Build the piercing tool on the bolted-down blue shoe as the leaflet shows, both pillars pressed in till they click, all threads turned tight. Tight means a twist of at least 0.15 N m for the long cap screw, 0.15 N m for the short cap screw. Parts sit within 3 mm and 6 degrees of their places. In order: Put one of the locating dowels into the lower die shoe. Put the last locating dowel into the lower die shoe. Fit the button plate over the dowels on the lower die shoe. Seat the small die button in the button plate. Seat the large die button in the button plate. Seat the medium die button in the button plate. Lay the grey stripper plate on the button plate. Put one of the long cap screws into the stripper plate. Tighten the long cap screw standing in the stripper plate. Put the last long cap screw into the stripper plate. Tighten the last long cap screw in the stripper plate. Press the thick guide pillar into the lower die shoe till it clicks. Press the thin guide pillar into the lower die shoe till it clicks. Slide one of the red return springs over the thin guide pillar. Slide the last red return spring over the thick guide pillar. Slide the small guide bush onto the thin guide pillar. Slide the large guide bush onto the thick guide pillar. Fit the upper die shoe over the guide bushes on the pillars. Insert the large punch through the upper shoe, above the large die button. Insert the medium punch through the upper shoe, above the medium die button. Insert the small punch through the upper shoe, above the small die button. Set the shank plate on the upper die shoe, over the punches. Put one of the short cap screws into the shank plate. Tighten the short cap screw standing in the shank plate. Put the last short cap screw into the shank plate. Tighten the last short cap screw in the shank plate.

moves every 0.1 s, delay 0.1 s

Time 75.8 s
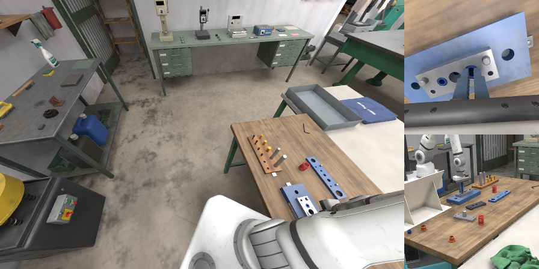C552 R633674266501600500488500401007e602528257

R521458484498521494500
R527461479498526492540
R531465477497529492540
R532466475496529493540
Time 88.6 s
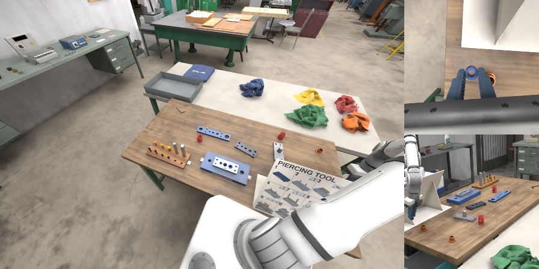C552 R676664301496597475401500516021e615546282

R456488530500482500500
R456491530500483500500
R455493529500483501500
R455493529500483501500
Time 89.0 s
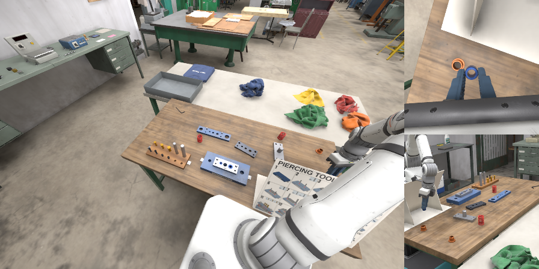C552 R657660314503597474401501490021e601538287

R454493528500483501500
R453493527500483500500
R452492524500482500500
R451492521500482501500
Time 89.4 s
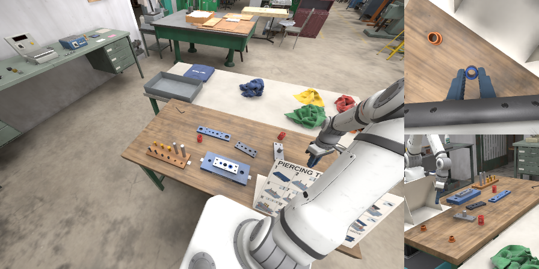C552 R637657326510596475407500464021e588533291

R450493519501483501500
R449493517501483501500
R448492513500483500500
R448492511500483500500
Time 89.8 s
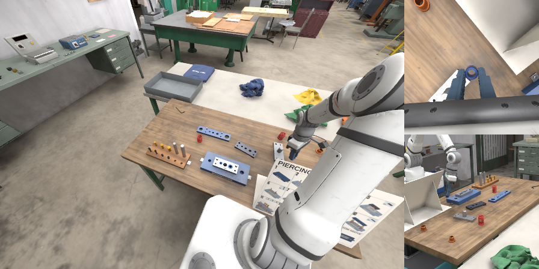C552 R615654334515597479419500441021e575528291

R447492508500483501500
R447493505500483501500
R447493502500482501500
R446492501500482501500
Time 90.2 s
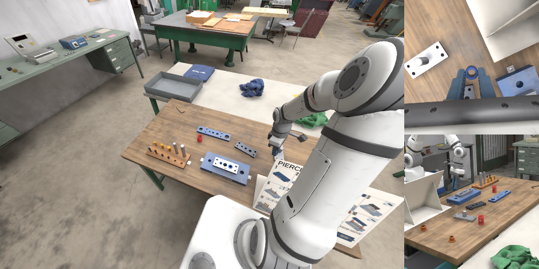C552 R592650337521597484437500422021e562524287

R446492499500483501500
R446493497500483500500
R446493496500483500500
R446494496500483501500
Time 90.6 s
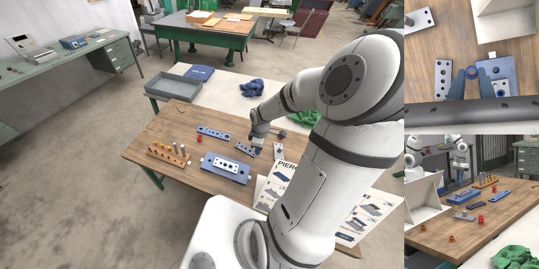C552 R569647337524596490460501408021e551520281

R447500495500483501500
R448507496500482501500
R454521497499482501500
R463535498499483501500
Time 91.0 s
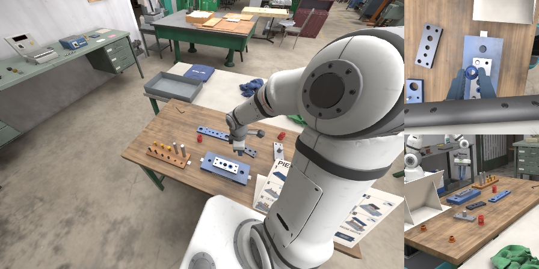C552 R546649335526597497485501401021e542521281

R476545499500484500500
R486546500500485500500
R494536500500488501500
R498523501500493501500
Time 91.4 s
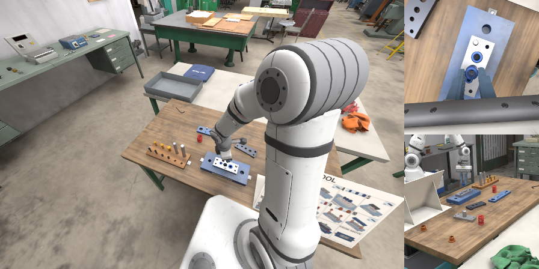C552 R537667334526596502509499400021e534528294

R500510500500497501500
hold
hold
hold
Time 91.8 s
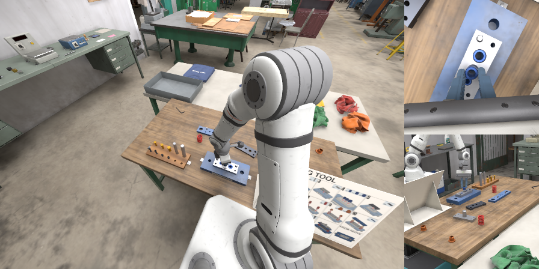C552 R536671335525597503513500401021e534530296

R500502500
R499505499
R499506499501500499500
R499505499
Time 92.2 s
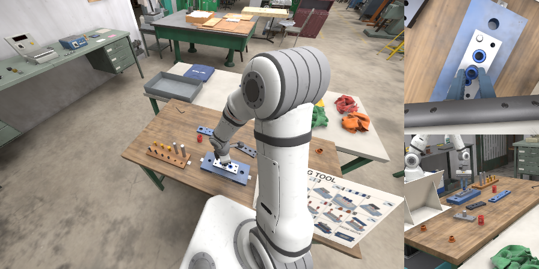C552 R536672334525597503513500401021e533531297

R499505499
R499506500
R499506500
R500505500
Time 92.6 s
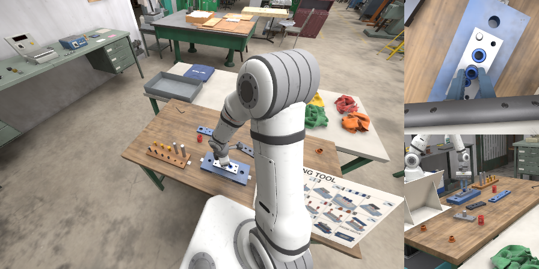C552 R536675334526596504513500401021e532532299

R500505500
R500506500
R500506500
R500505500
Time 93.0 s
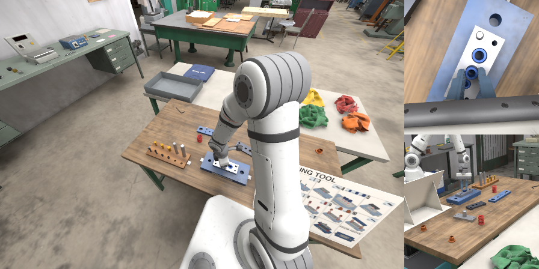C552 R536677334526597504513500401021e531534301

R500505500
hold
R500503500
hold
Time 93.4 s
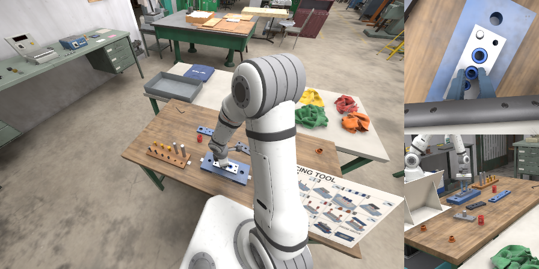C552 R536678334526596504513501401021e531534302

hold
R500501500
R500500500499500500510
hold
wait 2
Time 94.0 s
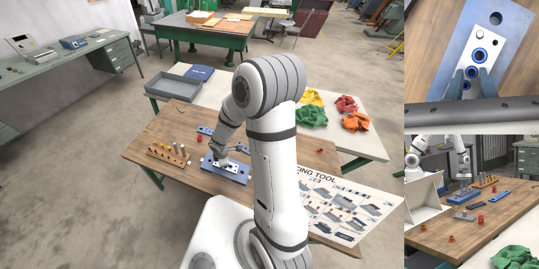C552 R536678334526597503513500401031e531534302

R500499500500500501500
R500499500500500505500
R500498499499500509500
R501496499498500513500
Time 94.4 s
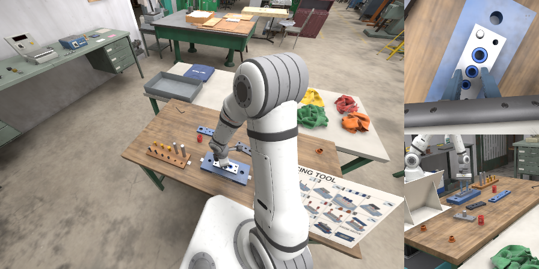C552 R536678334521598503513500401031e534533301

R500496500498500515500
R500496501498500513500
R500497501499500509500
R499498500500500505500
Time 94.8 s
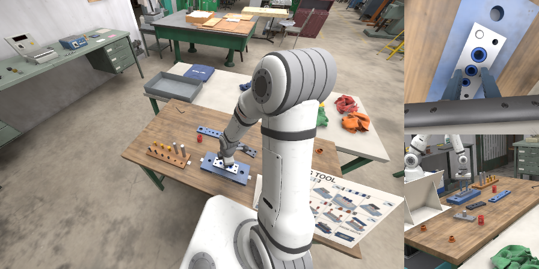C552 R536676334503600500513500401031e541531300

hold
hold
R500500500499500500478
hold
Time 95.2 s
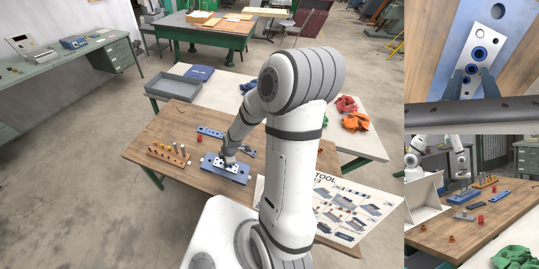C552 R536676334500600500513500401031e542531300

hold
hold
hold
hold
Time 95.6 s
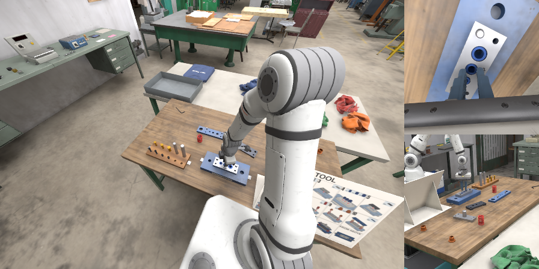C552 R536676334500600500513500401008e542531300

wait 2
R500501500
R500504500
R500506500
R500506500
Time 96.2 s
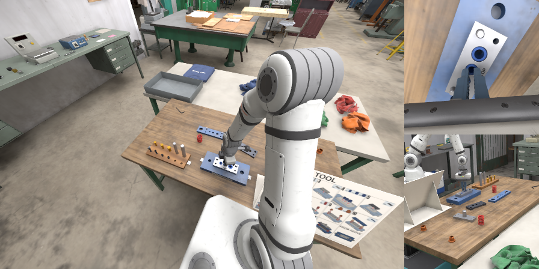C552 R536677334500600500513500401007e541532301

R500505500
R500505500
R500505500
R500507500
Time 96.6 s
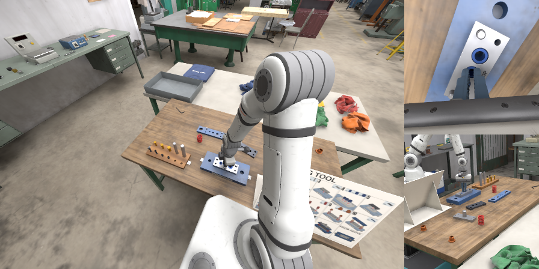C552 R536679334500600500513500401007e541533303

R500509500
R500512500
R500513499
hold
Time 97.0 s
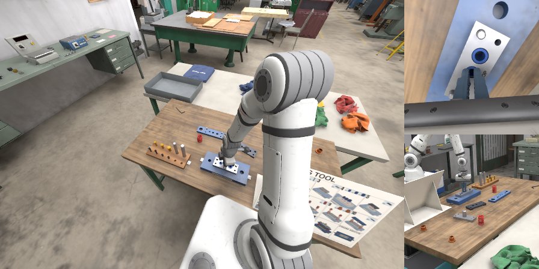C552 R536679335500600501513501401007e541533304

R500501502500500500500
R500501501
R500501500
hold
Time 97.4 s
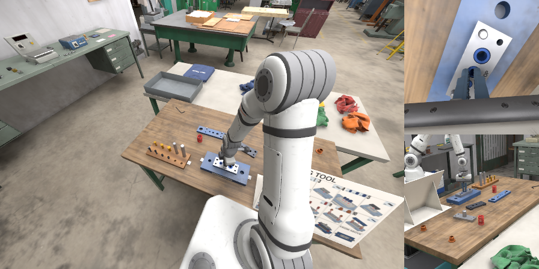C552 R536679335500600501513501401007e541533302

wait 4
R500503499499500500500
R500505499
R500508499
R500511499
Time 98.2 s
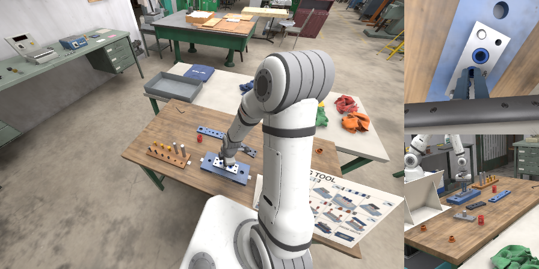C552 R536679335500600501513501401007e541533303

R500512499
R500513499
R500514499
hold
hold
hold
hold
R500515499
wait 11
R500516499
hold
R500515499
hold
hold
R500516499
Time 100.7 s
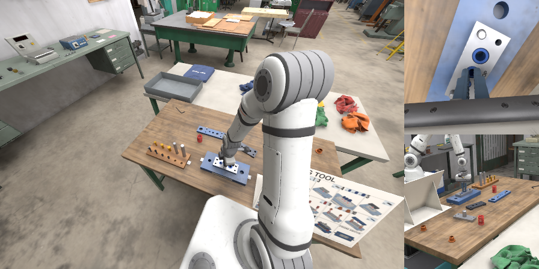C552 R536679335500600501513501401007e541533304

hold
hold
R500515499
hold
hold
R500516499
hold
hold
hold
R500515499
hold
hold
R500516499
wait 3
R500507499
R502498500
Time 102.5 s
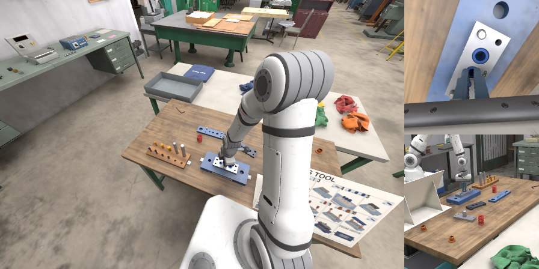C552 R536679335500600501513501401007e541533303

R508487506499506500500
R517478513500512500540
R525485521500515500540
R530499526500517500540
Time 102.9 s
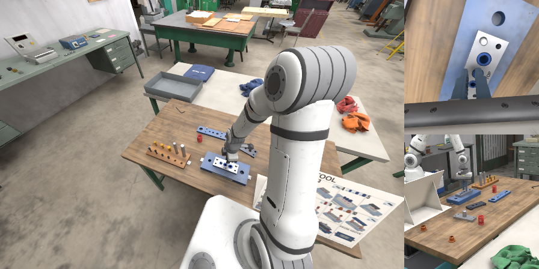C552 R542672340500600500498500400020e546530300

R532509527500518499540
R532513526500517499540
R531515526500517500540
R531516526500517500535
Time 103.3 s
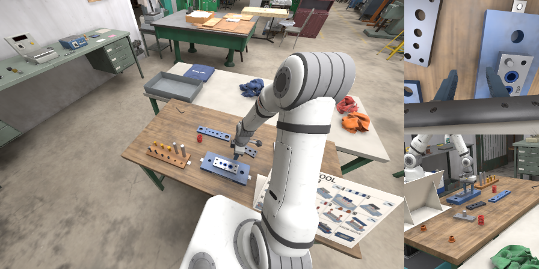C552 R556677351500600500472500404056e554537308

R531516526501517499500
R530516525501517499500
R528515524500516500500
R526514522500515500500
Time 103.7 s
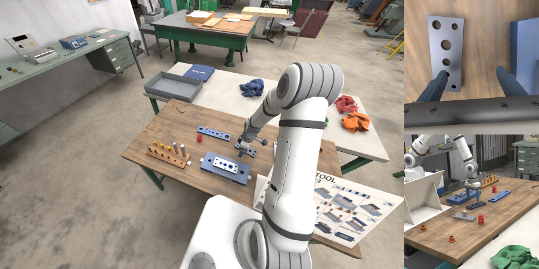C552 R569684362500600500449500414082e562545316

R519510516501511499500
R512506509501507499500
R505502504
hold
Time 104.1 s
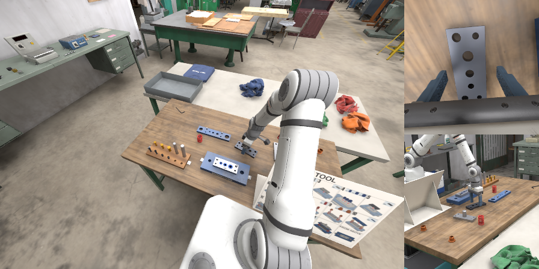C552 R575687367500600500440500420082e566549319

hold
hold
R501504500
R502508500
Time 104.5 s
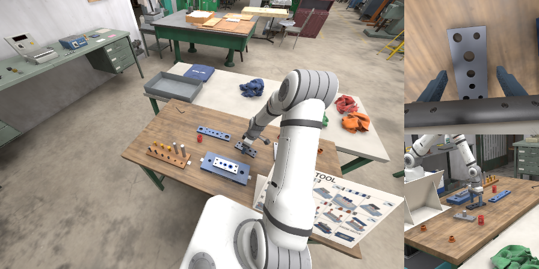C552 R575687367500600501440501420082e566549319

R502509500
R500507500
R500504499
hold
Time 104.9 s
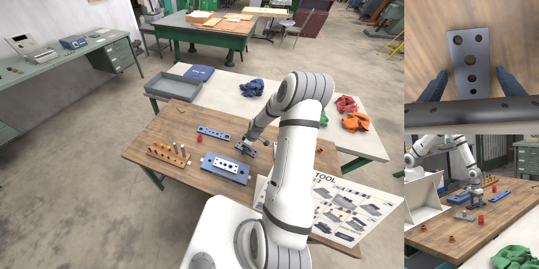C552 R575690367500600500440501420082e566551321

hold
R500500500500500500460
R499500500500500500460
R500500500500500500460
R500500500500500500460
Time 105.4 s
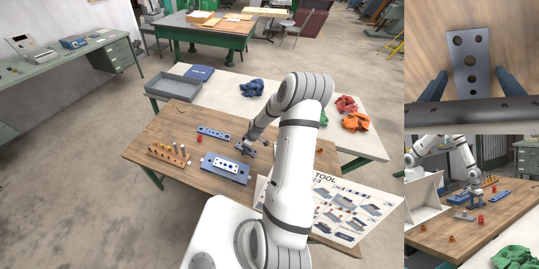C552 R575690367500600500440500420073e566551321

R500500500500500500460
R500500500500500500460
R500500500500500500490
R500500500500500500490
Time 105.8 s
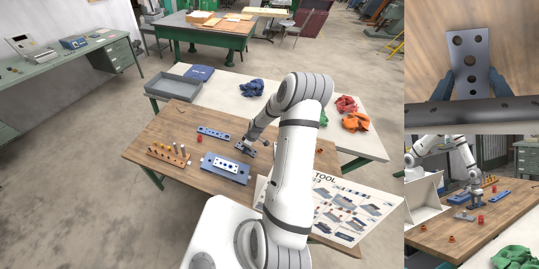C552 R575690367500600500440500420056e566551321

R500500500500500500490
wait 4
R500491500
R498482499
R489472496500498500500
R478465491500495500500
R467469486500493500500
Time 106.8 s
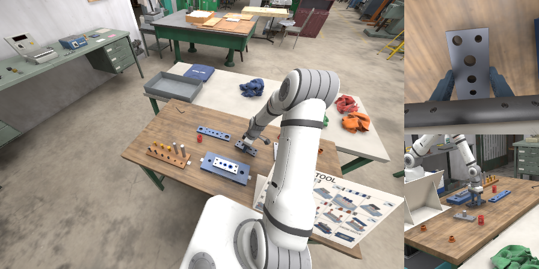C552 R572683365500600500441500419056e562544315

R460477482500492500500
R456483481500491500500
R454486481500491500500
R456488481500491501500
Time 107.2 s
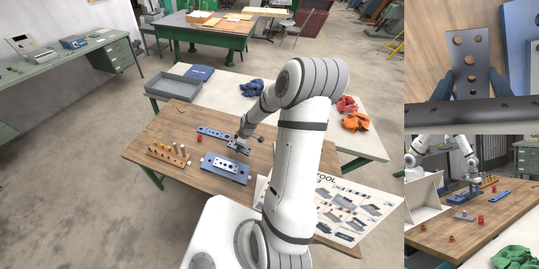C552 R555674358501600500452501412056e552536307

R461489483499492501500
R471491488499494500500
R482494493500497500500
R492497496
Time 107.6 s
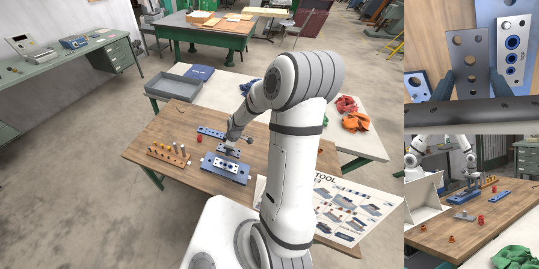C552 R540671352500600500461500408056e545533303

hold
hold
hold
hold
R499498492
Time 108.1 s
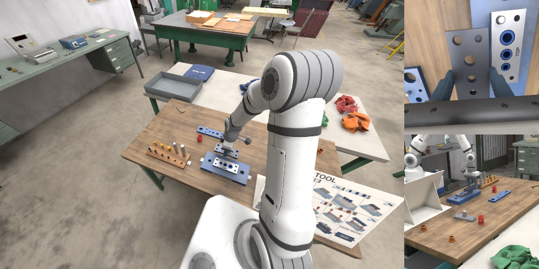C552 R539671351500600500461500408056e545533303

R498498483
R497498472
R496499466
R496501470
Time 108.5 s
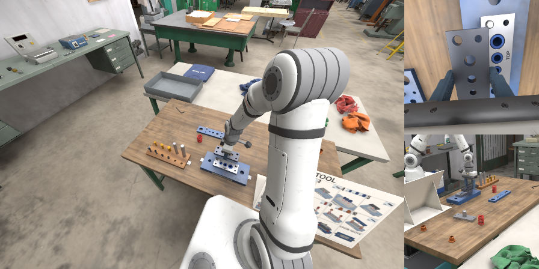C552 R538671343500600500461500408056e544530298

R498502478
R499504486
R499505492
R499503496
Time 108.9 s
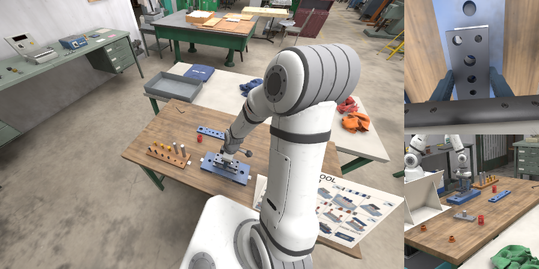C552 R537673334500600500461500408056e543530298

hold
hold
hold
R500499500
R500501500
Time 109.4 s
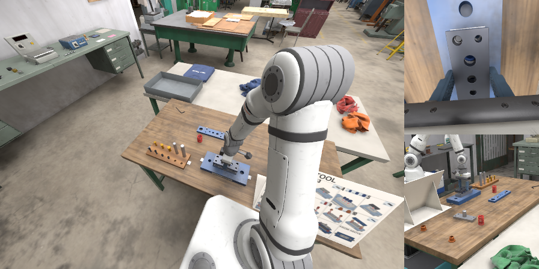C552 R537674334500600500461500408056e543530298

R500503500500499499500
R500503500
R500503500500500500500
R500503500
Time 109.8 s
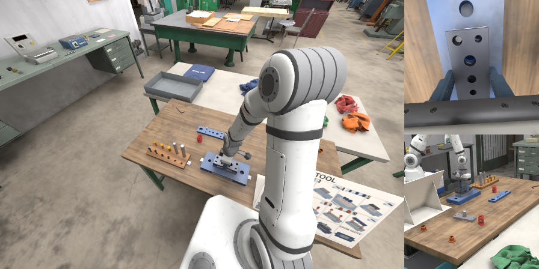C552 R537676334501600500462500407056e542532300

R500504500
R500502500
R500500500
hold
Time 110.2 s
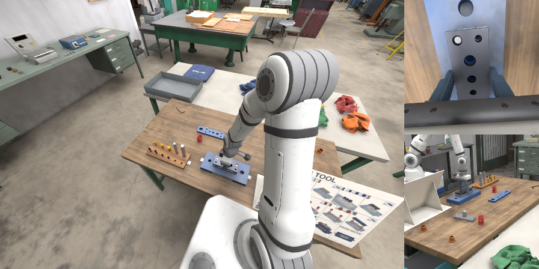C552 R537678334500600500462500408056e542533302

hold
R500498500
R500500500500500500510
R500499500500500500509
hold
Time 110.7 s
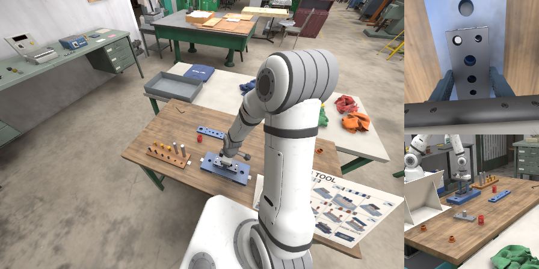C552 R537678334501600500462500408065e542532302

hold
hold
hold
R500490500
R498479499500499500500
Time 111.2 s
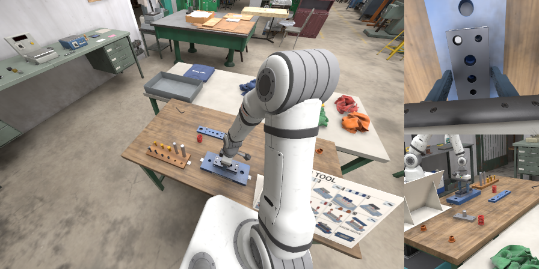C552 R537677334501600500462500408065e542531300

R486473494500494500500
R472474489500488500500
R461483486500484500500
R455492485499482500464
